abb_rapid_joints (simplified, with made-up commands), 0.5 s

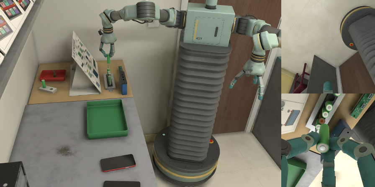R joints 113 15 98 113 48 81 -75, 232 -572 209, -6 1 -100, -35 94 3, 10, tips 0 -22 148, 6 5 146, -7 5 146. L joints 98 36 -86 91 -126 122 -76, 534 199 258, 0 0 -100, 0 -100 0, 142, tips 0 82 147, 71 -41 147, -71 -41 147. Torso joints 483. Base. Camera 1718 -140 929, -83 -13 -54, -17 98 3
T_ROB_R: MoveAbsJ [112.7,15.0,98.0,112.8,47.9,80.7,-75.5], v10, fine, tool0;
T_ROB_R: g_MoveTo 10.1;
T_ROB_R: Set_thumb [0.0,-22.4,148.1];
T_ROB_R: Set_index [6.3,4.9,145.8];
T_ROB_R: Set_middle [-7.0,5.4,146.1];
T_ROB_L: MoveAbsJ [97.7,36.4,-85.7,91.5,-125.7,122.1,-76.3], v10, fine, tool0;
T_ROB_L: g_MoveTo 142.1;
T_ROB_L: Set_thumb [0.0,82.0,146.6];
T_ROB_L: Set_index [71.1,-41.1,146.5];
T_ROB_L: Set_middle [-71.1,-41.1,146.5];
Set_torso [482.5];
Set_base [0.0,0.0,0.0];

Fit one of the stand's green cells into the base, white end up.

T_ROB_R: MoveAbsJ [113.8,23.5,99.4,116.6,56.4,75.3,-86.7], v150, fine, tool0;
T_ROB_R: g_MoveTo 0.0;
T_ROB_R: Set_thumb [0.0,-9.9,143.3];
T_ROB_R: Set_index [1.2,-1.2,141.9];
T_ROB_R: Set_middle [-2.1,-0.8,142.3];
T_ROB_L: MoveAbsJ [97.7,36.4,-85.8,91.2,-125.7,122.1,-76.5], v10, fine, tool0;
Set_base [0.0,0.1,0.0];
